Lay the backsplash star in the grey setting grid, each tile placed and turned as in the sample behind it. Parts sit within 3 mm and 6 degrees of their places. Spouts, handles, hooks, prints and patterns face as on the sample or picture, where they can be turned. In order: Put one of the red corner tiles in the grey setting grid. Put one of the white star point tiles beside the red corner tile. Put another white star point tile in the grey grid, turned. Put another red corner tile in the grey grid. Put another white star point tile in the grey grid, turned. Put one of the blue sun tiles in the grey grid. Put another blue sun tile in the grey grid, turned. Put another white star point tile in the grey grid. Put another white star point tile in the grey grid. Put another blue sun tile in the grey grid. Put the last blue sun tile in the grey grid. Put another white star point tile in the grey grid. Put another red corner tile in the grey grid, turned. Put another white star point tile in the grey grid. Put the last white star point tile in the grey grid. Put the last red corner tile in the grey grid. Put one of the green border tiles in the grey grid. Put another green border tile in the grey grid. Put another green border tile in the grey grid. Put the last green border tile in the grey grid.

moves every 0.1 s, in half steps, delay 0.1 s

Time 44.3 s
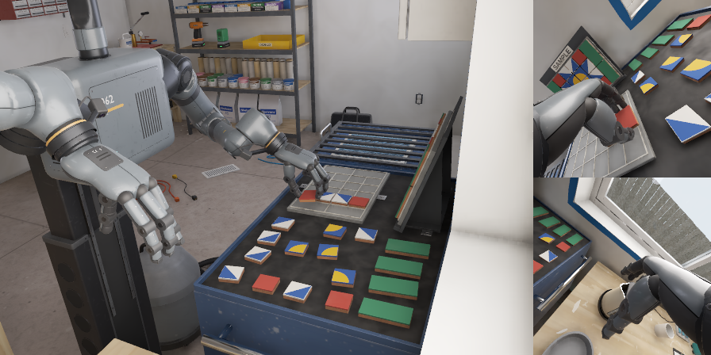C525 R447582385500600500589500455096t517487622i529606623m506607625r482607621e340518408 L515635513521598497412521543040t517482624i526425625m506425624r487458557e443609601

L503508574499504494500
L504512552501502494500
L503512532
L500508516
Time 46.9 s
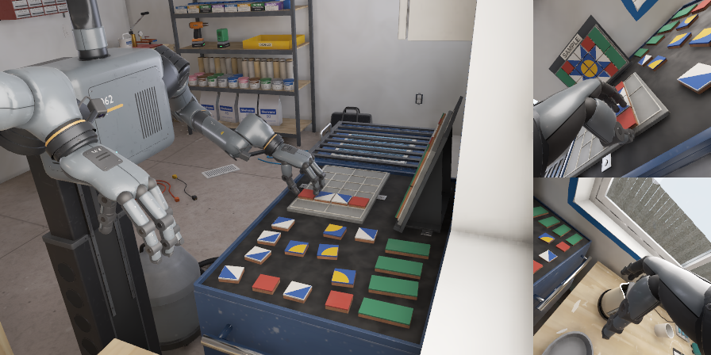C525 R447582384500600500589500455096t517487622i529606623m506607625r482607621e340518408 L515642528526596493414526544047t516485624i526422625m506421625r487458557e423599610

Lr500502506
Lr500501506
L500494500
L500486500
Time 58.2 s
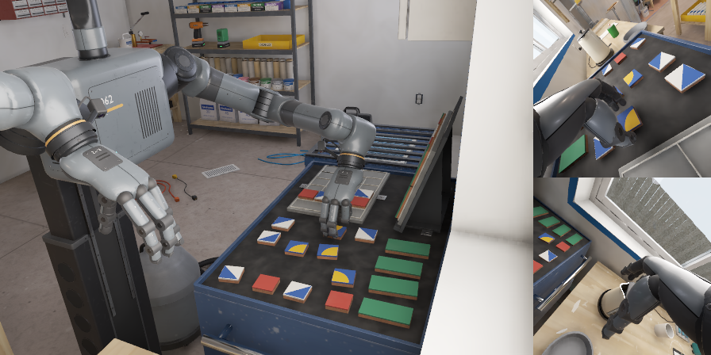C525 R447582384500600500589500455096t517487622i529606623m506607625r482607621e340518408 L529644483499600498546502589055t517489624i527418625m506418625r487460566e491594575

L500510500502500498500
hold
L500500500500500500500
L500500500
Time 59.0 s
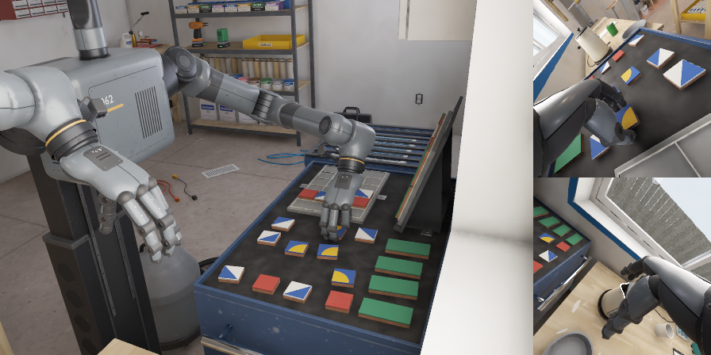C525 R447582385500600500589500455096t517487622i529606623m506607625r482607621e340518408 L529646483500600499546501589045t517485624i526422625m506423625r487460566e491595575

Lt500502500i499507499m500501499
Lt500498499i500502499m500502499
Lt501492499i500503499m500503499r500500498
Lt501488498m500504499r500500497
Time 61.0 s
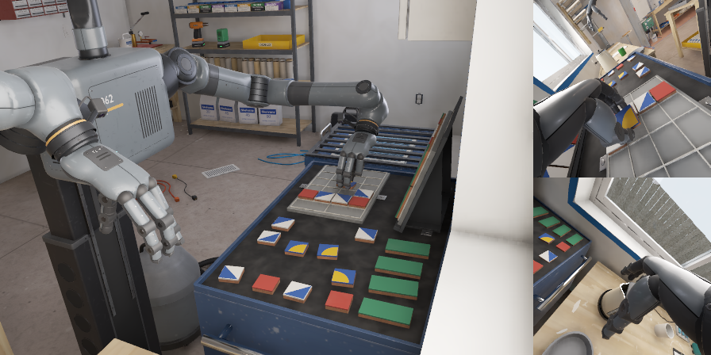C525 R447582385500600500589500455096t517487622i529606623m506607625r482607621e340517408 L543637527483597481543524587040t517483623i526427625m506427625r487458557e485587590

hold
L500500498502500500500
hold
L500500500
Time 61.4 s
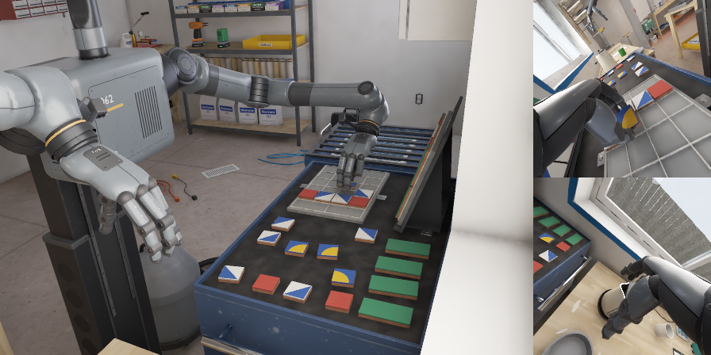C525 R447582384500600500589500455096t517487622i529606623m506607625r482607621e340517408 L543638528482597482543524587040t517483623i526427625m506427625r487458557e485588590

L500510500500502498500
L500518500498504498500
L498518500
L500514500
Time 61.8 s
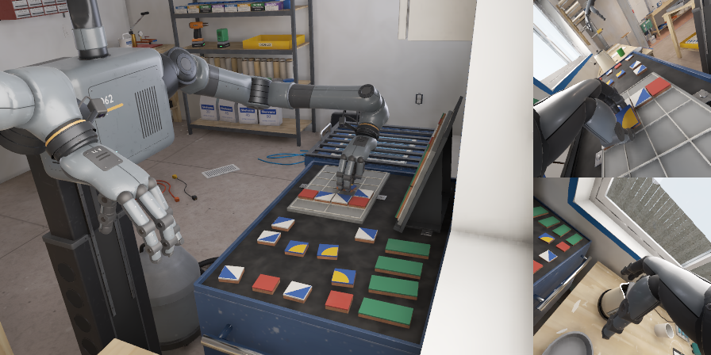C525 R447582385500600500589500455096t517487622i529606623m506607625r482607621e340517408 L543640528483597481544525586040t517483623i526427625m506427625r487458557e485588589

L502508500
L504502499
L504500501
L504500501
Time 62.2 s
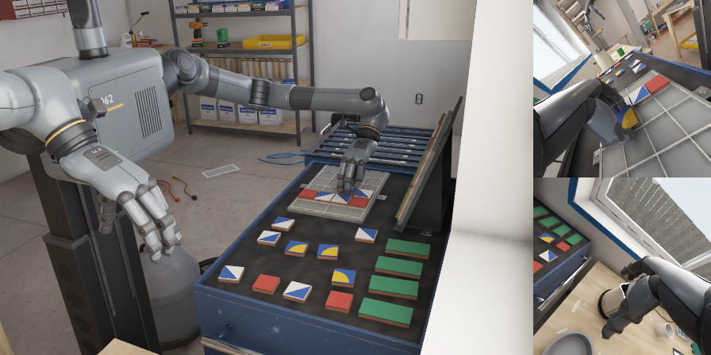C525 R447582385500600500589500455096t517487622i529606623m506607625r482607621e340517408 L544642528482597481544525586040t517483623i526427625m506427625r487458557e485589588

hold
L500500502
hold
hold
Lt500493500i500503500m500504499r500499499
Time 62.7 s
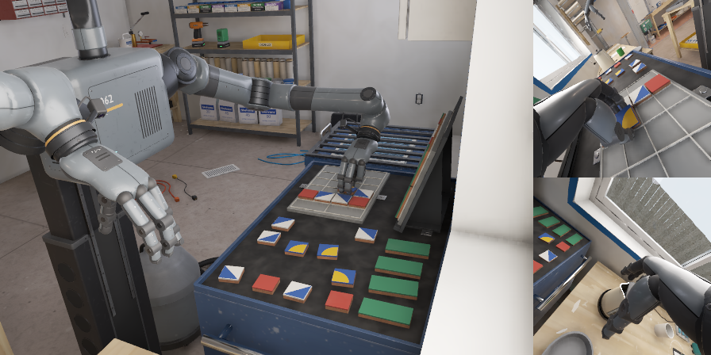C525 R447582384500600500589500455096t517487622i529606623m506607625r482607621e340517408 L544642528483597481544525586040t517483623i526427625m506427625r487458557e486589588

Lt500498500i500501500m500502500r500499500
Lt500501500i500499500m500499500r500501500
L500502500i500499500m500499500r500501501
Lt500502500i500498500m500498500
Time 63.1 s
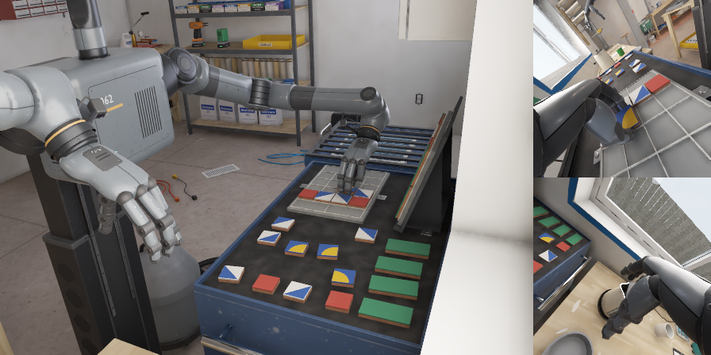C525 R447582384500600500589500455096t517487622i529606623m506607625r482607621e340517408 L544642529483597481544525586042t517484623i526425625m506426625r487458557e486589588

Lt500503500i500498500m500498500
Lt500507500i501493500m500493500r500500501
Lt500508500m500493499r500501505
Lt500509500r500501505
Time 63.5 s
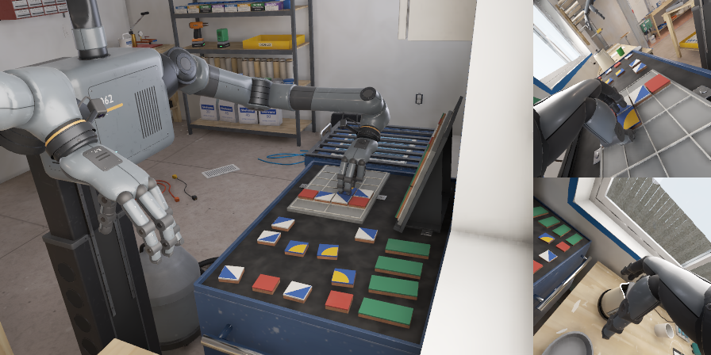C525 R447582384500600500589500455096t517487622i529606623m506607625r482607621e340517408 L544642528483597481544525586048t517486623i526421625m506421625r487458558e486589588

L500502502t500508500r500501506
L500502502r500500505
L500496502t499506500
L500488498r500500502
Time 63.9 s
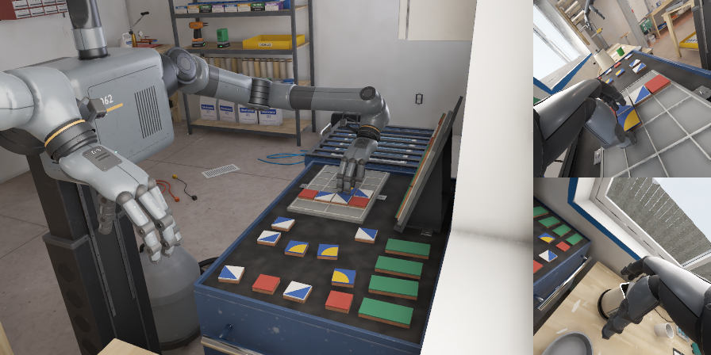C525 R447582384500600500589500455096t517487622i529606623m506607625r482607621e340517408 L544641528483597482544524586057t517491623i527418625m506417624r487460565e486589588

L493476479500498498500t500499500e499488510
L486470458504496497500t500495500m500501500
L474478433505492495500t500494500
L469488414505490493500
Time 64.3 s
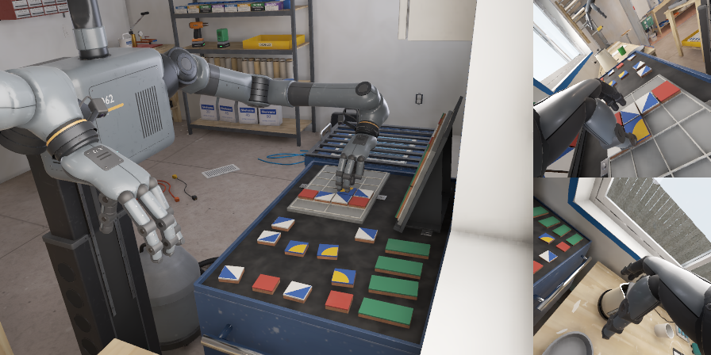C525 R447582385500600500589500455096t517487622i529606623m506607625r482607621e340517408 L542637522485597483543522588057t517492623i527418625m506418624r487460566e485587590

L468498406507490493500
L468502406507490493500
L468502406507490493500e511508480
L468502406507490495500e516508473
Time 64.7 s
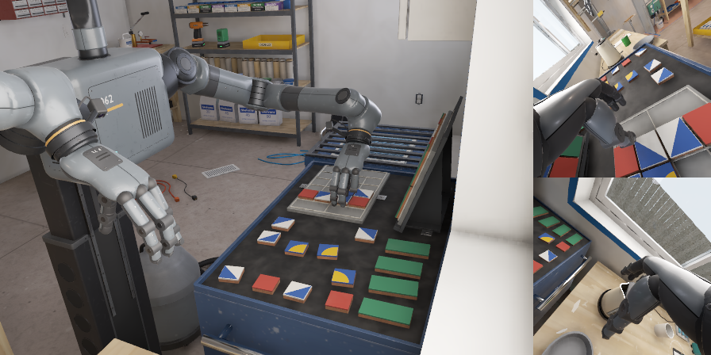C525 R447582384500600500589500455096t517487622i529606623m506607625r482607621e340517408 L535636502491599488537515592054t517489623i527418625m506418624r487460566e485589588

L468500406505490495500e517512467
L468502406505490493500
L468502406507490493500
L468504408507490493500
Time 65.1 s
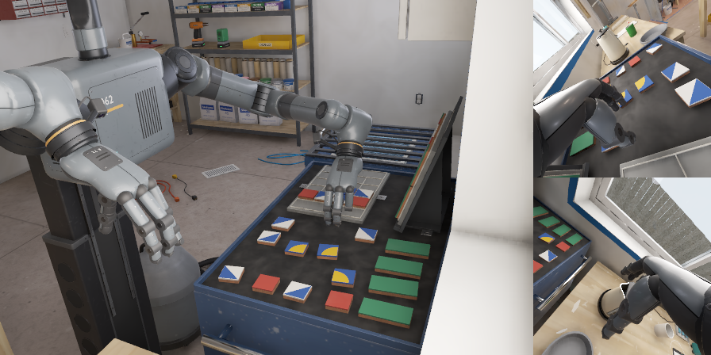C525 R447582384500600500589500455096t517487622i529606623m506607625r482607621e340518408 L528637481495600493530508595054t517489623i527418625m506418624r487460566e489592581

L472508419505492495500
L476510433505492495500
L483512456
L491512477502498498500
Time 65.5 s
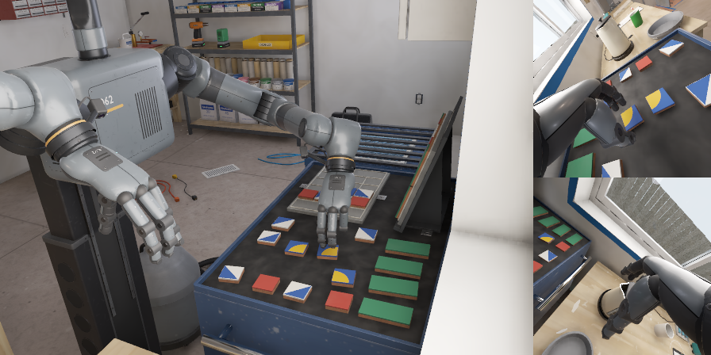C525 R447582384500600500589500455096t517487622i529606623m506607625r482607621e340518408 L522639464499600498525502597054t517489623i527418625m506418624r487460566e493595569

L497510492
hold
hold
hold
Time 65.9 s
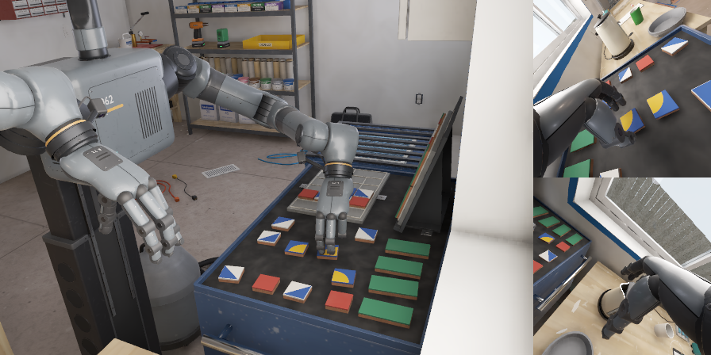C525 R447582385500600500589500455096t517487622i529606623m506607625r482607621e340518408 L522640462500600499524501597054t517489623i527418625m506418624r487460566e493596567

L500514500500498500500
L500526502
L500526502
L500520500
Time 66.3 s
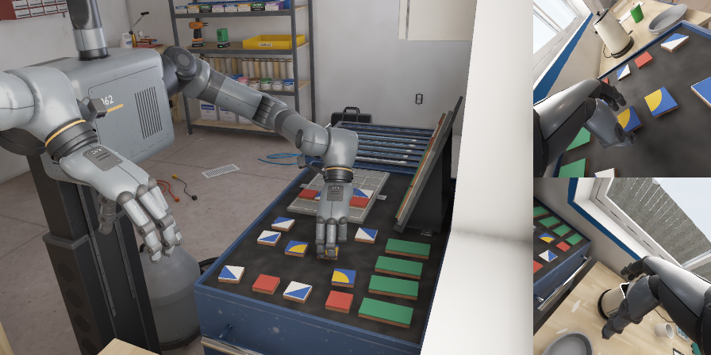C525 R447582384500600500589500455096t517487622i529606623m506607625r482607621e340518408 L522644463500600499523501597054t517489623i527418625m506418624r487460566e493597567

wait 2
L500500500
hold
Lt500497500i500502499m500503500
Lt500492500i499508499m500508500
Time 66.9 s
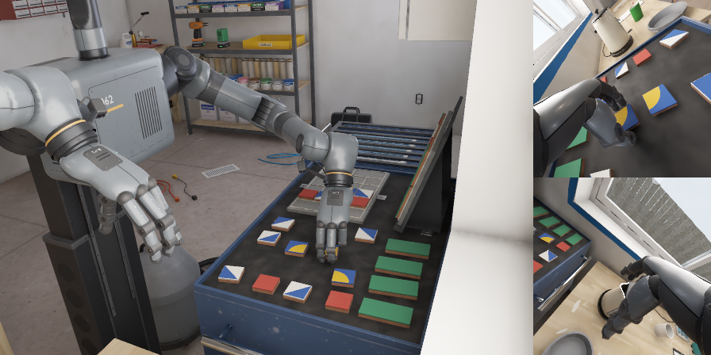C525 R447582384500600500589500455096t517487622i529606623m506607625r482607621e340518408 L522646463500600499523501597054t517489623i527418625m506418624r487460566e492598567

Lt500488500i499512500m500512500
Lt500489500i499512500m500511500
Lt500499500i500499500m500499500
Lt501495499i500499499m500500499r500500498
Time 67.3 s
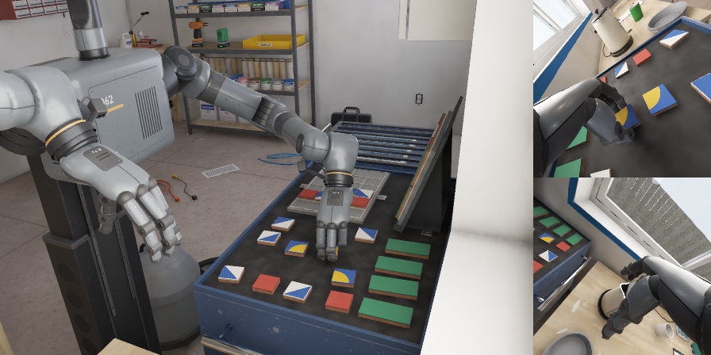C525 R447582384500600500589500455096t517487622i529606623m506607625r482607621e340518408 L522646462500600499523501597040t516483624i526426625m506426625r487460566e492598567

L500500502t501492498m500501498r500500497
L500490502t501493499i500502500
L500476502500496500500t500492499i500505500m500506499r500500497
L501462506498488500500r500500497
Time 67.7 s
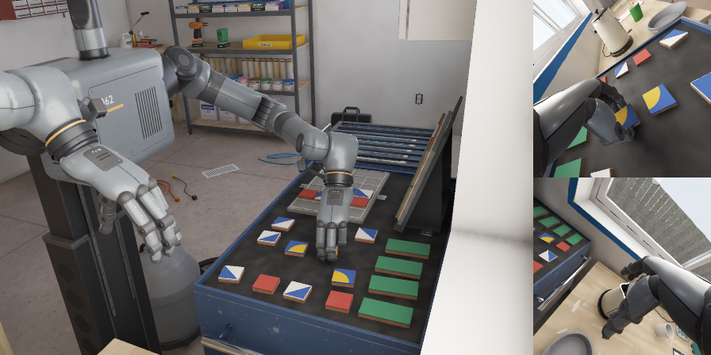C525 R447582384500600500589500455096t517487622i529606623m506607625r482607621e340518408 L522645463500600499523501597040t517481623i526424624m506424624r487460564e492598567

L500454516496480499500
L504460540494472499500r500500497
L507474560494466499500
L508486570493464497500
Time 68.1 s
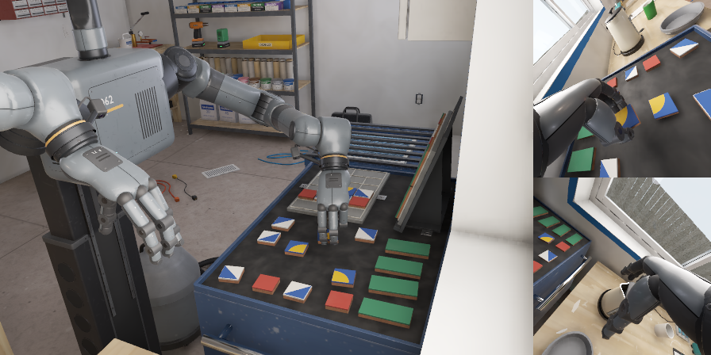C525 R447582384500600500589500455096t517487622i529606623m506607625r482607621e340518408 L522637467501600496509504600040t517482623i526425625m506426625r487460561e490596574

L510494571493464497500r500499498
L510498571493466497500
L508500570495466497500
L508502570495464497500t501492499r500499499
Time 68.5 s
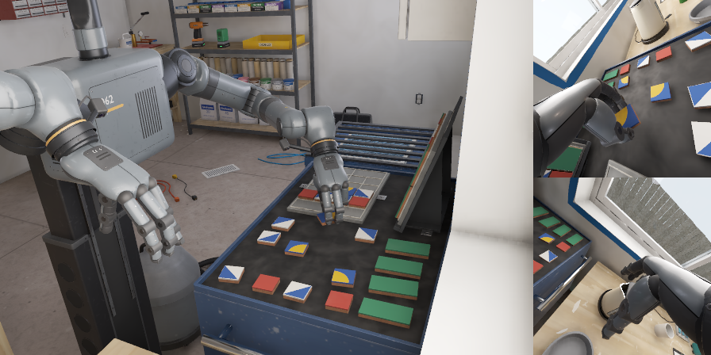C525 R447582385500600500589500455096t517487622i529606623m506607625r482607621e340518408 L525635483504600492481509598040t516482623i526425625m506426625r487459558e480594591

L508502570495464497500
L508502572495466497500
L510502571497466494500
L510504569497464494500
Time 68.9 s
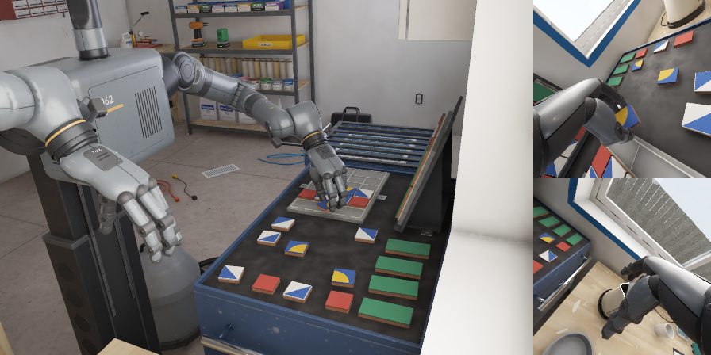C525 R447582384500600500589500455096t517487622i529606623m506607625r482607621e340518408 L527635498509599489456514589040t517482623i526425625m506426625r487458557e468592603

L508502570497464494500
L508502570497464494500
L508502570497464494500
L508504572499464494500
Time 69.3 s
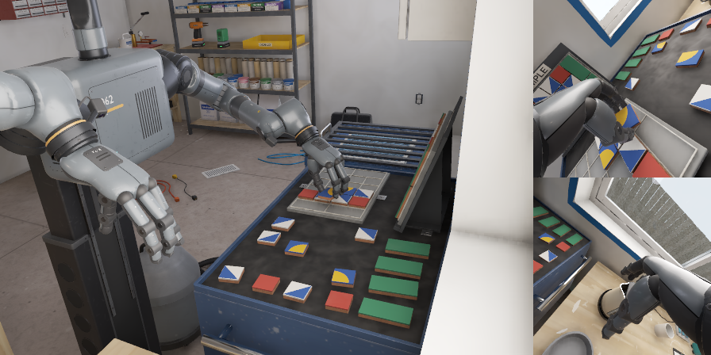C525 R447582384500600500589500455096t517487622i529606623m506607625r482607621e340518408 L529635514516598490434518573040t517482623i526425625m506426625r487458557e453593609

L510506569499466494500
L509506559499470494500
L507508547499474496500
L505510534501480496500
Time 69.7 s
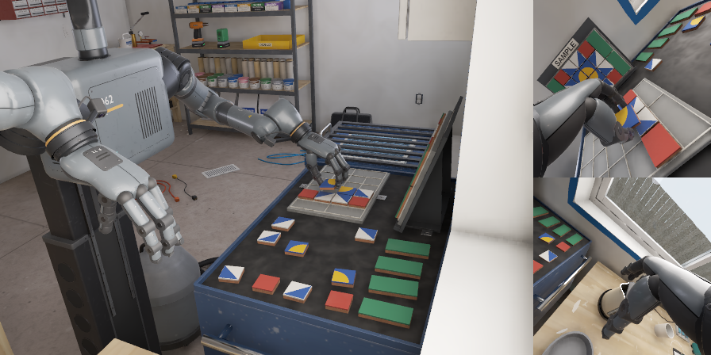C525 R447582385500600500589500455096t517487622i529606623m506607625r482607621e340518408 L531636529523597493419523554040t517482623i526425625m506426625r487458557e438598610

L503510520502486498500
L499506508
L500502502
hold
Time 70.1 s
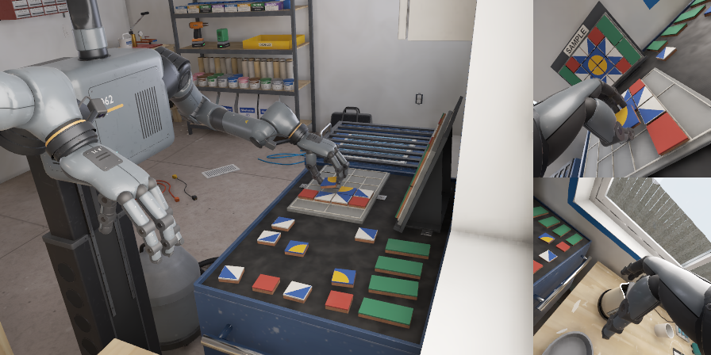C525 R447582384500600500589500455096t517487622i529606623m506607625r482607621e340518408 L532638534525597496414524544040t517482623i526425625m506426625r487458557e433602608

L500500500
L500502500
L500508502498502498500
L499516504494504499500
L498518502
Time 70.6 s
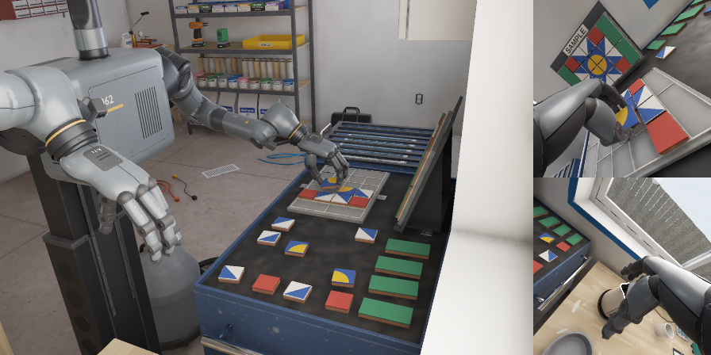C525 R447582384500600500589500455096t517487622i529606623m506607625r482607621e340518408 L532639534525597496414524545040t517482623i526425625m506426625r487458557e433602608

L500514500
L498508498
hold
L495500497
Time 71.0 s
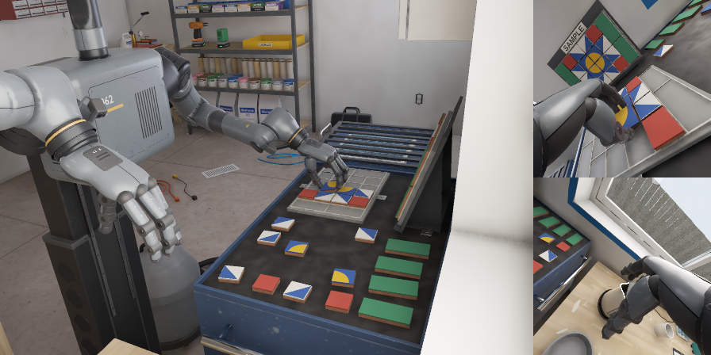C525 R447582385500600500589500455096t517487622i529606623m506607625r482607621e340518408 L532642534525597493415525545040t517482623i526425625m506426625r487458557e431602607

L496500499
hold
hold
hold
